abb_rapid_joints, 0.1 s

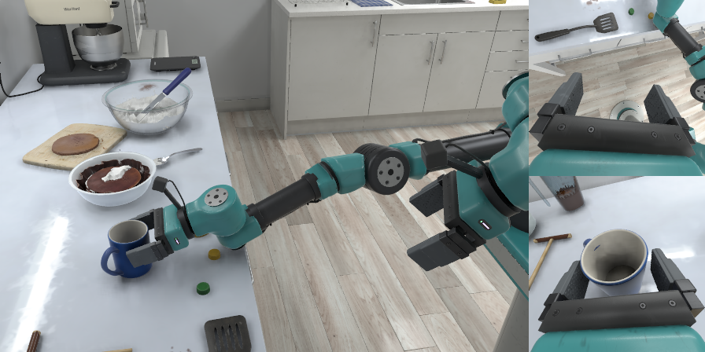R joints -11 88 25 -116 12 -82, 1029 11 68, 95 10 -29, 10 -100 0, 94. L joints -2 7 105 3 33 155, 584 319 299, 57 -33 -75, -37 -92 12, 94. Camera 860 800 691, -10 -85 -52, -99 12 1
T_ROB_R: MoveAbsJ [-10.7,88.3,24.7,-115.6,11.9,-81.6], vmax, fine, tool0;
T_ROB_R: g_MoveTo 94.0;
T_ROB_L: MoveAbsJ [-2.1,7.1,105.4,3.1,32.9,154.6], vmax, fine, tool0;
T_ROB_L: g_MoveTo 94.0;

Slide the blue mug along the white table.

T_ROB_R: MoveAbsJ [-10.8,88.7,24.1,-114.3,12.0,-82.8], vmax, fine, tool0;
